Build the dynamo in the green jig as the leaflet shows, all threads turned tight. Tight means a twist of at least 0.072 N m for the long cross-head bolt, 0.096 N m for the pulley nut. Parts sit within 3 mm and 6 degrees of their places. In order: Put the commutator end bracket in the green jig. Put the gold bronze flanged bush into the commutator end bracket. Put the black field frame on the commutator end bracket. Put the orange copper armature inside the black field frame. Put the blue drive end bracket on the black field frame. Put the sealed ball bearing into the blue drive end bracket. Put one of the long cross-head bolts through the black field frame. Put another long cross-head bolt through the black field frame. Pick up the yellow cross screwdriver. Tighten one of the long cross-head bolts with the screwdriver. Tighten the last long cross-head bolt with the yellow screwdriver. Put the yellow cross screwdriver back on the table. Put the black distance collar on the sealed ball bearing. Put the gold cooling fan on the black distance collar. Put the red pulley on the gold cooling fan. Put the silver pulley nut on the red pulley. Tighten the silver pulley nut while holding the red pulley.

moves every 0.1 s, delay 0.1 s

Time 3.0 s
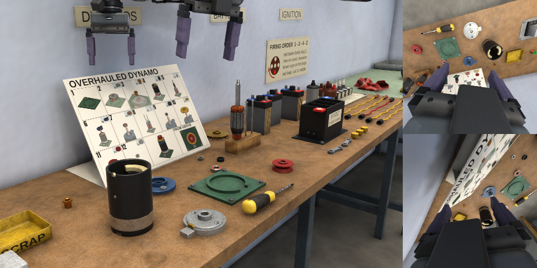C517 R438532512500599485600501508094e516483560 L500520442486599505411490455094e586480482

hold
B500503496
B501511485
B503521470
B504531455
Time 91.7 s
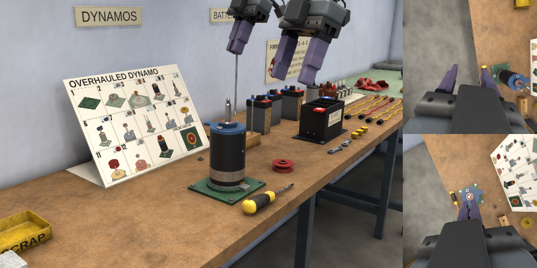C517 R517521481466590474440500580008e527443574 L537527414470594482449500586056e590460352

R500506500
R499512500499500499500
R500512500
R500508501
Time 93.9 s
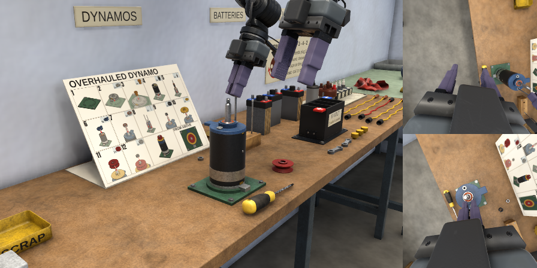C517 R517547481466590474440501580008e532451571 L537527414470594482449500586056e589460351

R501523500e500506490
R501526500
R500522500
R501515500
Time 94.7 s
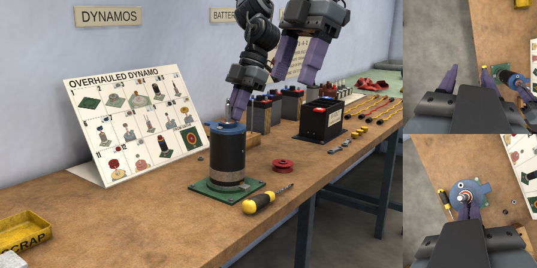C517 R517562481466590474440501580008e533456566 L537527414470594482449500586056e590460352

hold
R499499500501500500510
R500499500500500500509
hold
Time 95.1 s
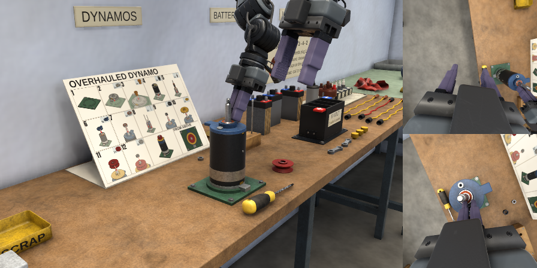C517 R517562481466591474440501580008e533456566 L537527414470594482449500586056e590460352

hold
hold
hold
R500494500
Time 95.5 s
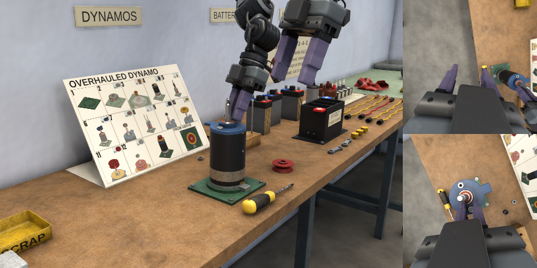C517 R517562481466590474440501580017e533456566 L537527414470594482449500586056e590460352

R500484500
R502477507501502500509e498489513
R506474519501507499500e502488521
R511480532501512498500e510491529
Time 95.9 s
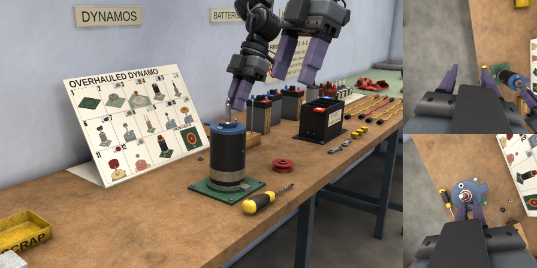C517 R518554483466591475442501582017e533453569 L537527414470594482449500586056e590460352

R515494543502517498500e517495531
R518504549502519498500e522497530
R518507551501520498500e523496530
R518507551501520497500e523494529
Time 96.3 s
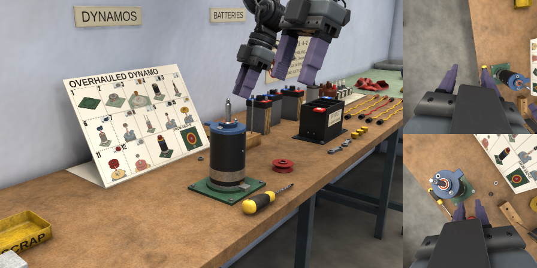C517 R525552505464592488469500595026e541450586 L537527414470594482449500586056e590460352

R518506550501520497500e524493528
R518506550501520497500e524491527
R519506550500520497500e524489525
R518506550500520497500e524488523
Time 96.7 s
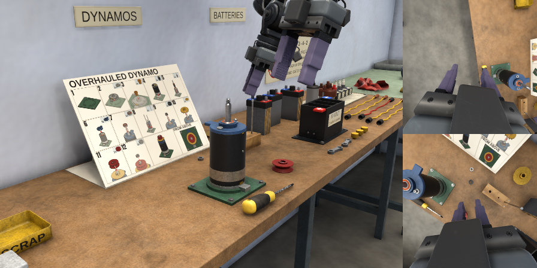C517 R533554527466594500499500600026e552446598 L537527414470594482449500586056e590460352

R519506549500519497500e524487522
R518505547500519497500e523487520
R518505545500518497500e522487518
R514504537500515498500e517488514
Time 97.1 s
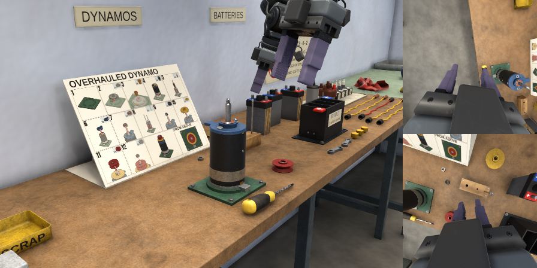C517 R541557548472596508528500596026e562440607 L537527414470594482449500586056e589460352

R510503527500511499500
R506502517500507499500
R504502510500504499500
R502501505
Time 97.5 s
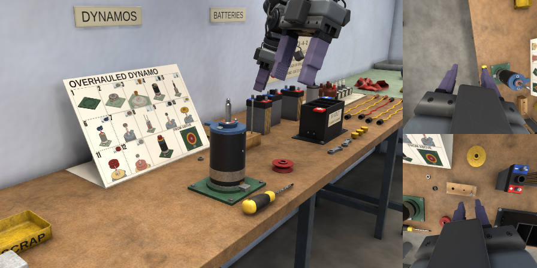C517 R544558557475596512540499592026e566437610 L537527414470594482449500586056e589460352

R501500502
hold
hold
hold
R493509502499500500500
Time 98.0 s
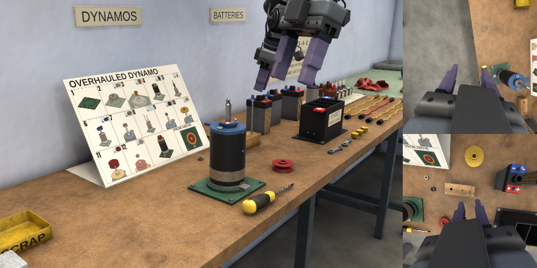C517 R544558558475596512540499592026e566437610 L537527414470594482449500586056e589460352

R486517505
R485518506
R488516505500501500474
R492512503
